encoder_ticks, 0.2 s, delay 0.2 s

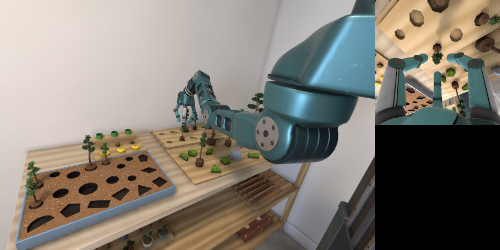R joints 45 69 50 26 -88 143, 557 -411 134, 0 0 -100, -100 2 0, 46, tips 0 -32 152, 27 16 152, -27 15 152. Torso joints 583. Base. Camera 94 365 477, 46 -81 -37, -84 -53 10
2562,2832,2621,2347,1044,3672,46,0,-32,152,27,16,152,-27,15,152,583,0,0,2048

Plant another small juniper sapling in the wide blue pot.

2562,2770,2609,2350,1112,3639,26,0,-20,152,17,10,152,-16,9,152,583,0,0,2048
